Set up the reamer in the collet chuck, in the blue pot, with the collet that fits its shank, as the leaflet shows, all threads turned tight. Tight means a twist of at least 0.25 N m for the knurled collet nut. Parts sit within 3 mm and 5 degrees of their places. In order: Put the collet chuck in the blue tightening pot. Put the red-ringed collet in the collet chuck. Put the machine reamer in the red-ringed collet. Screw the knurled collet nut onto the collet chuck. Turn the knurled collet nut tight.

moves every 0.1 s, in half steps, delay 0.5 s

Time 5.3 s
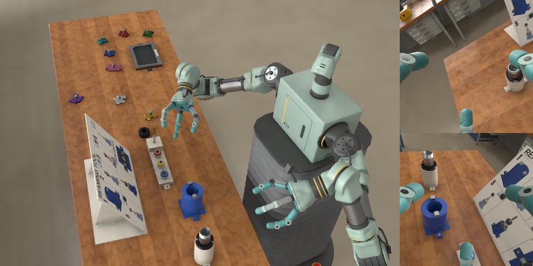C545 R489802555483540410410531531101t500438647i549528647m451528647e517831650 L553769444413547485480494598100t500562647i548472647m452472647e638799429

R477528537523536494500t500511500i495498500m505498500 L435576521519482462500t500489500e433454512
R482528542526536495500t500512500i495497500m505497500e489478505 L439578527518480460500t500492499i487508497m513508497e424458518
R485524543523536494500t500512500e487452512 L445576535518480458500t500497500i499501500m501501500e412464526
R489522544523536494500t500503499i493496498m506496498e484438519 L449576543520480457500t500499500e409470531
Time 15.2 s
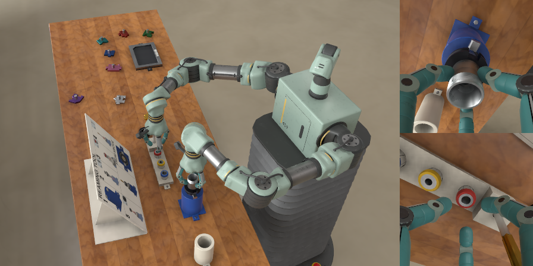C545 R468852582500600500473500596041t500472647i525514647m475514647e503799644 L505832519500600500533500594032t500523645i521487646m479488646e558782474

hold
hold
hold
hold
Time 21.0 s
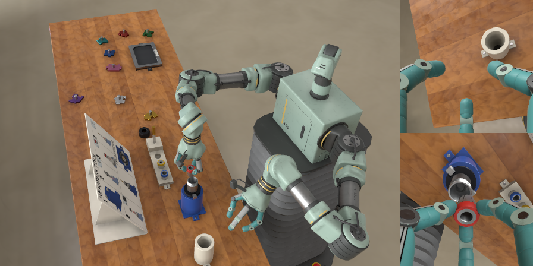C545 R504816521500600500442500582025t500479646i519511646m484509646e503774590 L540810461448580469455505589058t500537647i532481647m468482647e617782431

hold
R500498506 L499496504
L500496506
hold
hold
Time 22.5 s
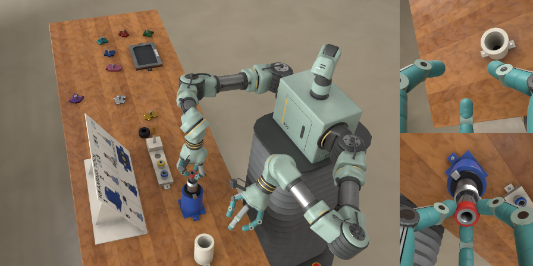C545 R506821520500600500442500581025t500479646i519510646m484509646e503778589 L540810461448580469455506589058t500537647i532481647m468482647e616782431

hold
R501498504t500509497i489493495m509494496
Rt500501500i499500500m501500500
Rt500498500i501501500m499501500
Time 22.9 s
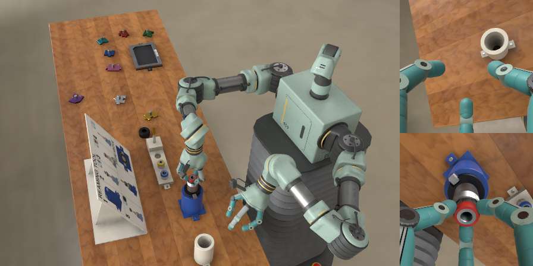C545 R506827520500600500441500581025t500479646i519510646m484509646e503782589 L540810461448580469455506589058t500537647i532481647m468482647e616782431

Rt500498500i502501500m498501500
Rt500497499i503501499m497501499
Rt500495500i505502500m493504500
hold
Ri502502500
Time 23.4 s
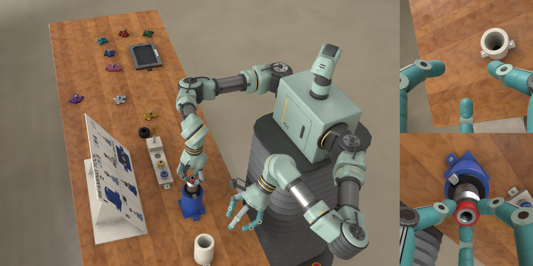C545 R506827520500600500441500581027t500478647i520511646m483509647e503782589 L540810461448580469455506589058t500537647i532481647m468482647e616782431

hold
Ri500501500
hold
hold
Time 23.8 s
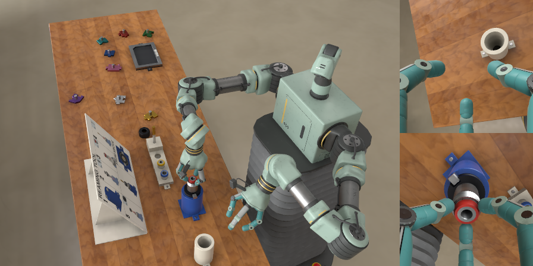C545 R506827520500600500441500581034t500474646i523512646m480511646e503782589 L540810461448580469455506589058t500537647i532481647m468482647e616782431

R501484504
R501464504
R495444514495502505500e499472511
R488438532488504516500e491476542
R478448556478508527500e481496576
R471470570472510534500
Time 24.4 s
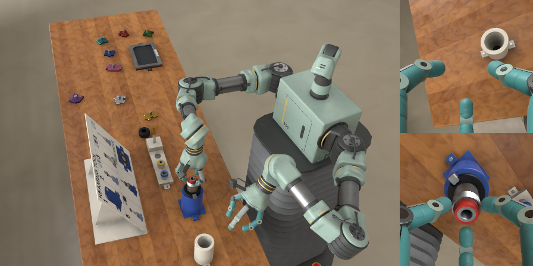C545 R506827520500600500441500581041t500471647i525514646m475514647e503782589 L540810461448580469455506589058t500537647i532481647m468482647e616782431

R467488577471512537500
R467498577469512537500e488524611
R465498578469514537500e495518619
R464500582471514537500e503510626
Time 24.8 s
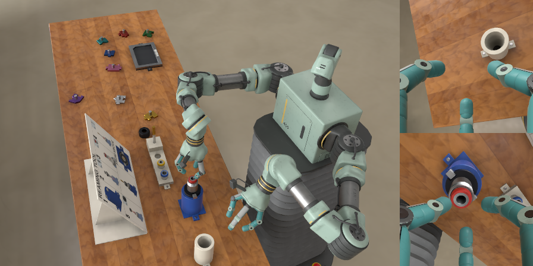C545 R504818523494600495443500582042t500471647i525514646m475514647e502778592 L540810461448580469455505589058t500537647i532481647m468482647e616782431

R458500592476516533500e510512624
R453500602483518527500e518512621
R447504610492520517500e524516612
R443510611501520504500
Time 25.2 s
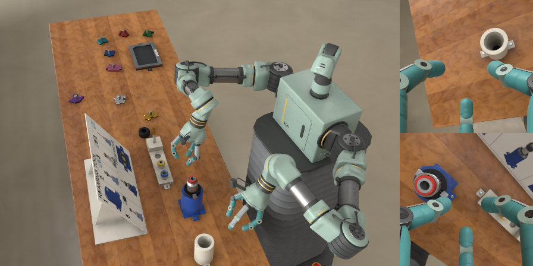C545 R497815536469592477449504586042t500471647i525514646m475514647e499781612 L540810462448580469455506589058t500537647i532481647m468482647e616781431

R444514608510520489500
R444520602514518476500
R450524592515516465500
R453526581516514458500
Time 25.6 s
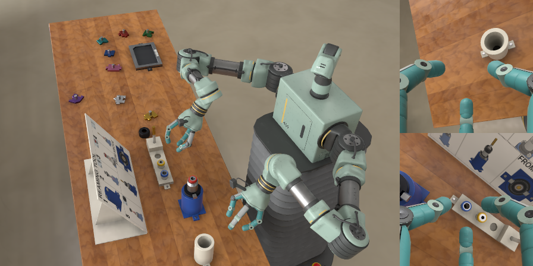C545 R488815553449580469457508590042t500471647i525514646m475514647e500783635 L540810462448580469455506589058t500537647i532481647m468482647e616781431

R460528573515514455500
R461528571516512452500
R462528566515512457500
R464524559514510461500
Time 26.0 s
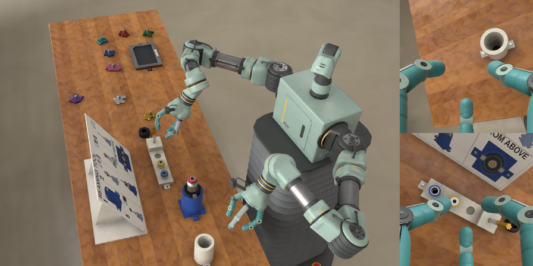C545 R477819573453586480469505595042t500471647i525514646m475514647e505784652 L540810462448580469455506589058t500537647i532481647m468482647e616782431

R474518548512508468500
R483512536508506475500
R490506523505504486500
hold
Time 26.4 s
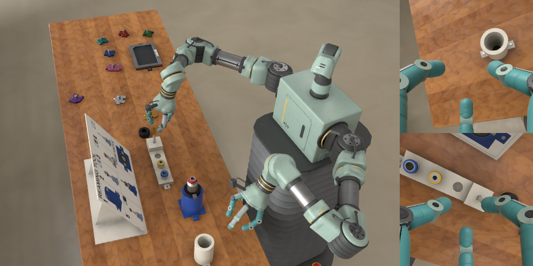C545 R470825585475596490477504597042t500471647i525514646m475514647e507783656 L540810462448580469455506589058t500537647i532481647m468482647e616782431

R501498504502502499500
hold
hold
hold
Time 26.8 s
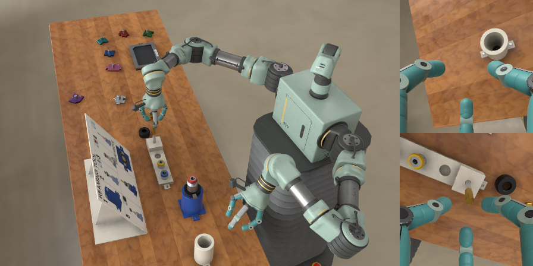C545 R465829596499600499483501599042t500471647i525514646m475514647e506781654 L540810462448580469455506589058t500537647i532481647m468482647e616782431

hold
R502498499
R503498497
hold
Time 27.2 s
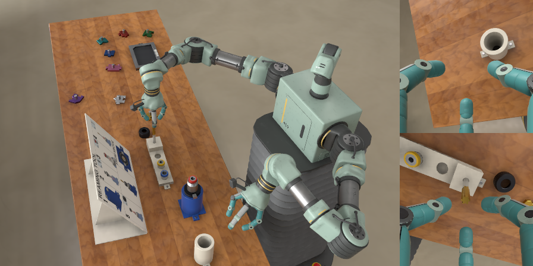C545 R464829597500600500484500599042t500471647i525514646m475514647e506781653 L540810462448580469455506589058t500537647i532481647m468482647e616782431

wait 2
R500520500t500504500i497498500m504498500
R500542500t500505500i496498500m505498500
R500562500t500505500i496498500
R500568500t500505500i496498500m505498500
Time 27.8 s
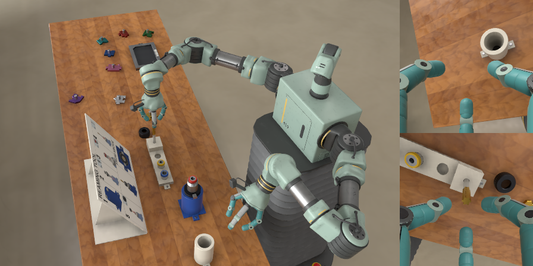C545 R464830596500600500484500599042t500471647i525514646m475514647e506781653 L540810462448580469455506589058t500537647i532481647m468482647e616782431

R501572502t500504500i496498500m504498500
R502568501t500501500i499499500m501499500
R502556501t500506498i493496497m507496497
R502542499t500501500i498499500m501499500
R502524499t500505498i494496497m507496497
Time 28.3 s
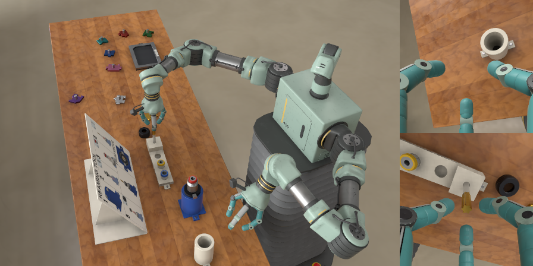C545 R464836596500600500484500599033t500476647i522513646m479512647e506785653 L540810462448580469455506589058t500537647i532481647m468482647e616782431

Rt500498501i501501501m498501501
Ri501501501
hold
hold
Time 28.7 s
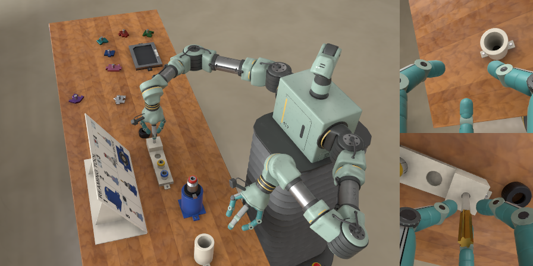C545 R464849596500600500484500599026t500479646i519511646m482510646e506792653 L540810462448580469455506589058t500537647i532481647m468482647e616782431

hold
Rt500504500i497498500m503498500
Rt500505500
Rt500505500i496498500m504498500
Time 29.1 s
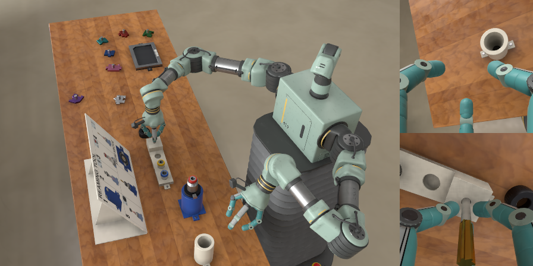C545 R464853596500600500484500599021t500481646i516509645m485509646e506793653 L540810462448580469455506589058t500537647i532481647m468482647e616782431

Rt500505500i496498500m504498500
Rt500505500i496498500m504498500
Rt500505500i496497500m504498500
Rt500505500i496497500m504497500
Rt500504498i496497498m504497498
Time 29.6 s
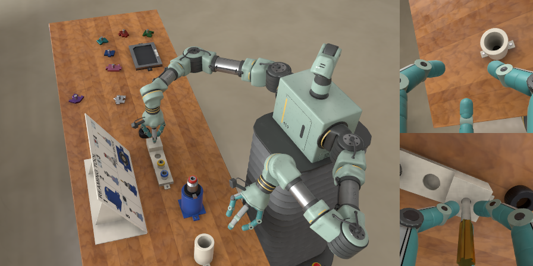C545 R464853596500600500484500599019t500483647i515509646m485509646e506793653 L540810462448580469455506589058t500537647i532481647m468482647e616782431

Rt500511493i486492491m514491491
Rt500518488i477487483m523487483
Rt500521487i475486481m525485481
Rt500520488
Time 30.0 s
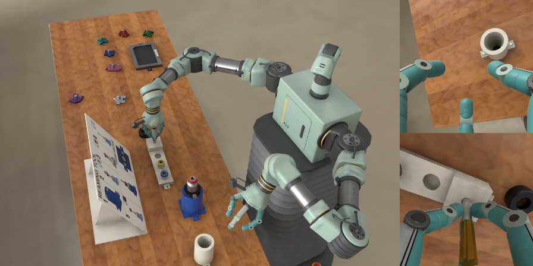C545 R464853596500600500484500599010t500488647i511507647m488507647e506793653 L540810462448580469455506589058t500537647i532481647m468482647e616782431

Rt500519488
Rm524486481
R502494501
R502484501
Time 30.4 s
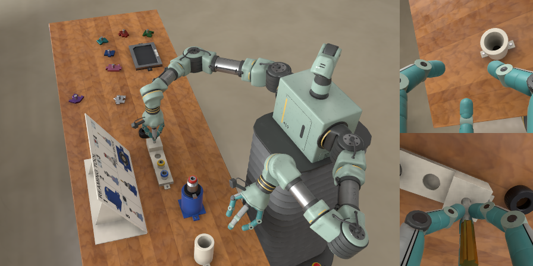C545 R464853596500600500484500599006t500490646i510506646m490506646e506793653 L540810462448580469455506589058t500537647i532481647m468482647e616782431

R502470501
R502446499
R504424499
R506402492500498500500
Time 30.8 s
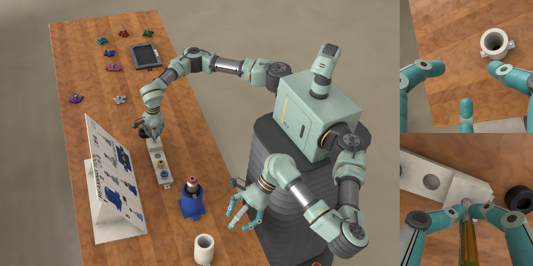C545 R464853596500600500484500599006t500490646i510506646m490506646e506793653 L540810462448580469455506589058t500537647i532481647m468482647e616782431

R512392482500496500500
R524398458500492500500e486452462
R537410436502488499500
R548430417502484499500
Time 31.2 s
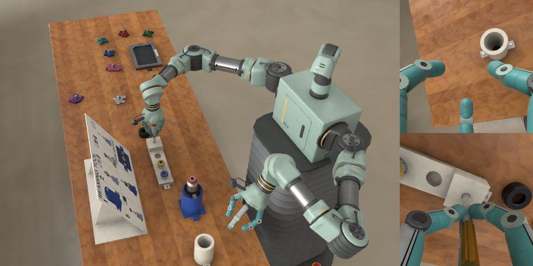C545 R464847596499600500484500599005t500490646i510506646m490506646e506791653 L540810462448580469455506589058t500537647i532481647m468482647e616782431

R552444407500484500500
R557454402499482498500
R557456402499482498500
R557456402500482500500
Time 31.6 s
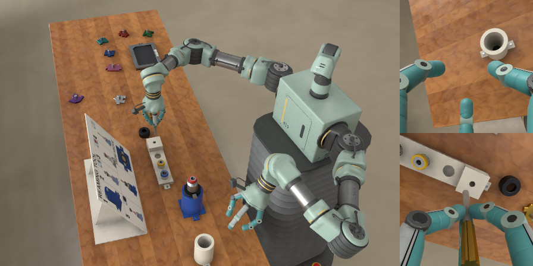C545 R467828591499600500481500598005t500491646i510506646m490506646e505781651 L540810462448580469455506589058t500537647i532481647m468482647e616782431

R555456403500482500500
R557456402500482500500e494478408
R557458402500482500500
R556464400498482501500
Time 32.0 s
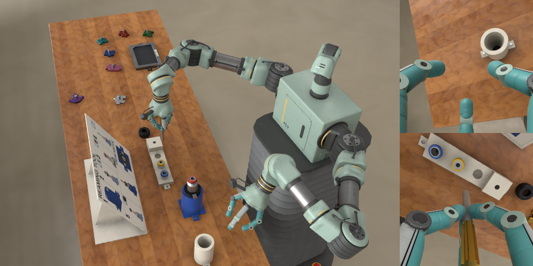C545 R476818574500600500470500595005t500491646i510506646m490506646e502775640 L540810462449580469455506589058t500537647i532481647m468482647e616782431

R556470400498480501500
R557478398498480501500
R558486400500480500500
R554492407500484500500
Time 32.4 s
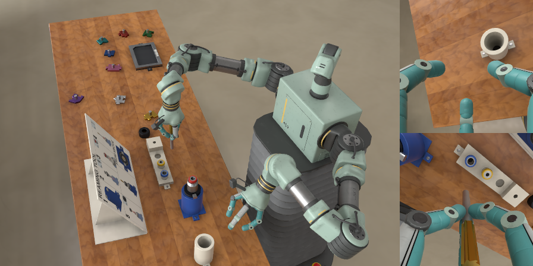C545 R486811555500600501459499591005t500491646i510506646m490506646e500769624 L540810462448580469455506589058t500537647i532481647m468482647e616781431

R547498419500486500500
R535500439498488501500e516508436
R526500458498490501500
R515500479t500518489i475487481m525487482
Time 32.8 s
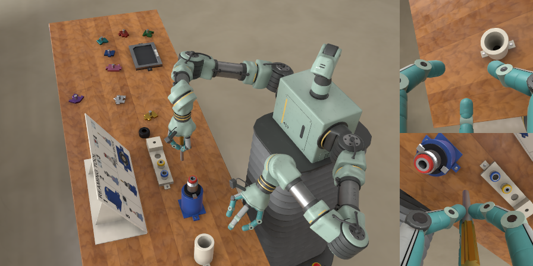C545 R496806536500600500448500586005t500491646i510506646m490506646e501765607 L540810461448580469455506589058t500537647i532481647m468482647e616781431

hold
hold
hold
hold
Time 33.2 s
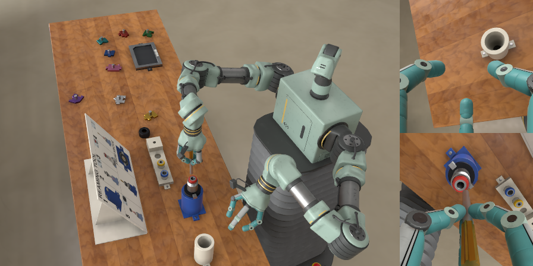C545 R504806521500600501441499580005t500491646i510506646m490506646e505763591 L540810461448580469455506589058t500537647i532481647m468482647e616781431

hold
hold
R501496504
R502496506
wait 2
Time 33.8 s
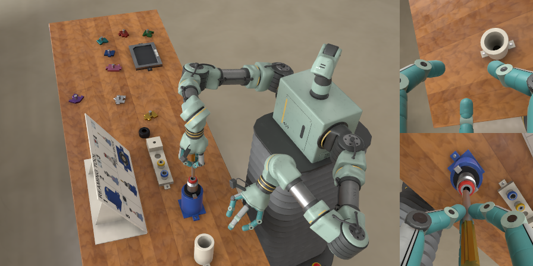C545 R506806519500600500439500580005t500491646i510506646m490506646e506764588 L540810461448580469455506589058t500537647i532481647m468482647e616781431

hold
R501498504
R501502504
R499506504
R499508504
R499510504
R501510504
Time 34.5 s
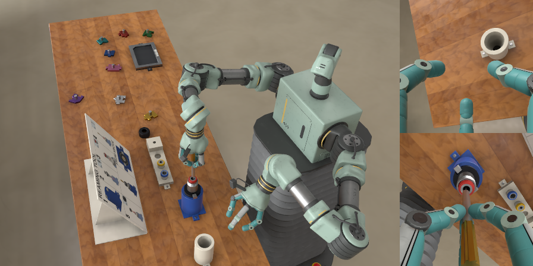C545 R506806519500600500439500580005t500491646i510506646m490506646e506764588 L540810461448580469455506589058t500537647i532481647m468482647e616781431

R501510504
R501510504
R503510503
R503510503
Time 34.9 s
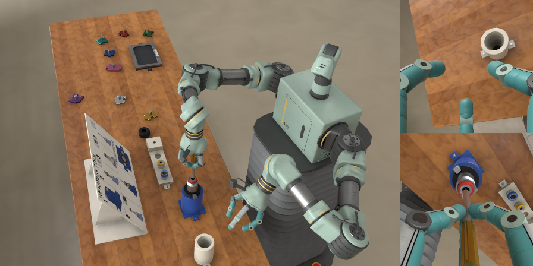C545 R505808520500600500439500580005t500491646i510506646m490506646e505765588 L540810461448580469455506589058t500537647i532481647m468482647e616781431

R502510501
R501510502
R501510504
R503510503
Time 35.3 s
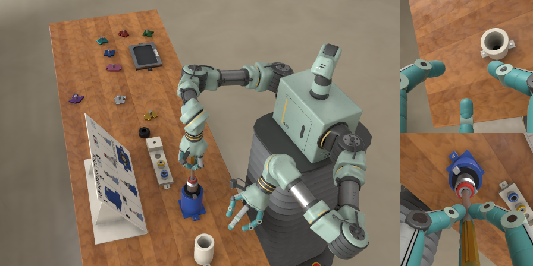C545 R505810520500600500439500580005t500491646i510506646m490506646e505767588 L540810461448580469455506589058t500537647i532481647m468482647e616781431

R503510503
R503510503
R503512503t500517490i474487480m525487481
R501512504
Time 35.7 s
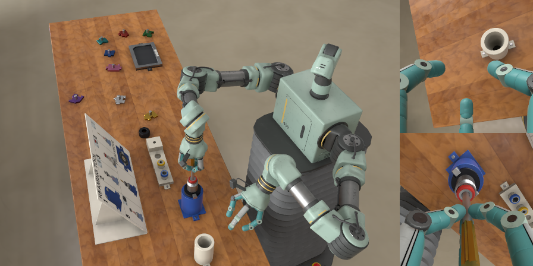C545 R505813519500600500439500580005t500491646i510506646m490506646e505769588 L540810461448580469455506589058t500537647i532481647m468482647e616781431

R501512504
R501510502
R503510503
R503510503
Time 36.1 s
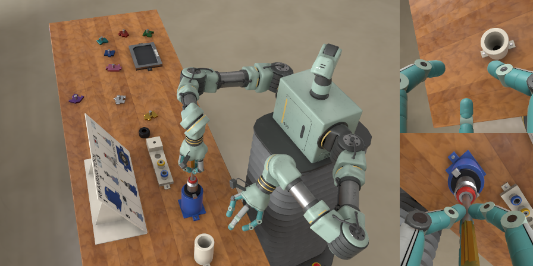C545 R505815519500600500439500580005t500491646i510506646m490506646e504770589 L540810461448580469455506589058t500537647i532481647m468482647e616781431

R503510503
R501510502
R501510504
R503510503
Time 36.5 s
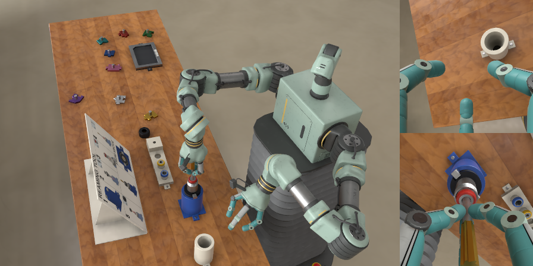C545 R505818519500600500439500580005t500490646i510506646m490506646e504772589 L540810461448580469455506589058t500537647i532481647m468482647e616781431

R503510503
R503510503
R501510504
hold
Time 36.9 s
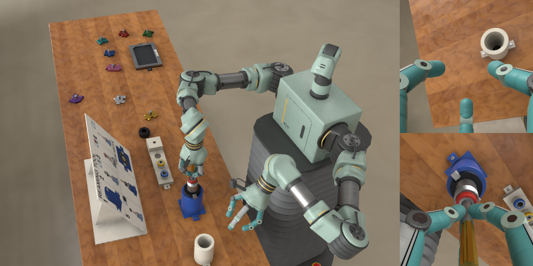C545 R505820519500600500439500580005t500490646i510506646m490506646e504774589 L540810461448580469455506589058t500537647i532481647m468482647e616781431

hold
R501498504
hold
hold
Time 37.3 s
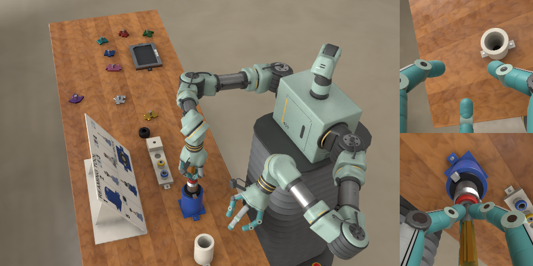C545 R506823519499600500440500580005t500490646i509506646m490506646e503775589 L540810461448580469455506589058t500537647i532481647m468482647e616781431

hold
hold
hold
Rt500511494i483492489m516492490
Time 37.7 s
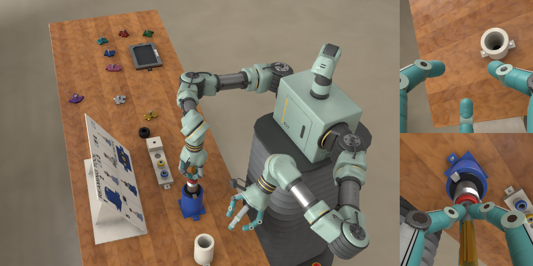C545 R506822519499600500439500580005t500490646i509506646m490506646e503776589 L540810461448580469455506589058t500537647i532481647m468482647e616781431

Rt500502499i497499499m503498499
Rt500499500i501500500m499500500
Rt500498500i502501500m498501500
Rt500497500i502502500m497502500
Rt500493500i505503500m495503500
Rt500483500i513508500m487507500
Rt500477500i519511500m481511500
Rt500476500i521512500m479512500
hold
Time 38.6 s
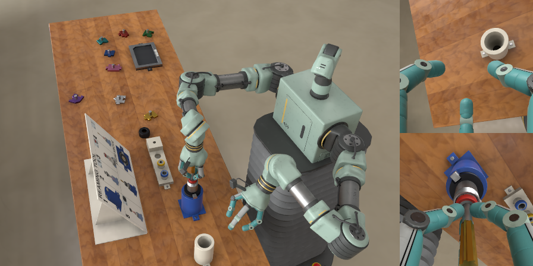C545 R506822519500600500439500580010t500488646i512507646m488507646e503775589 L540810461448580469455506589058t500537647i532481647m468482647e616781431

Ri509505500
hold
hold
hold
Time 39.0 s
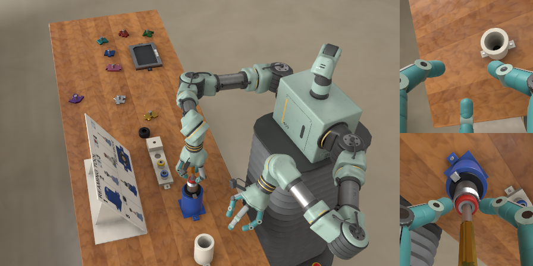C545 R506823519500600500439500580044t500469646i525515646m475515646e503776589 L540810461448580469455506589058t500537647i532481647m468482647e616781431

R502488501
R502468501
R502440501
R501412504
R500398508498500501500
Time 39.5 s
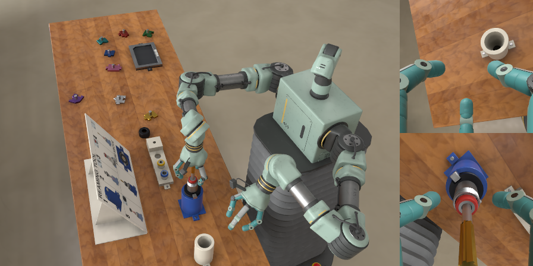C545 R506823519500600500439500580070t500457646i537522646m463521646e503776589 L540810461448580469455506589058t500537647i532481647m468482647e616781431

R494394518494500508500
R488414532486500516500
R479458551479500529500e481498576
R472500565472500536500
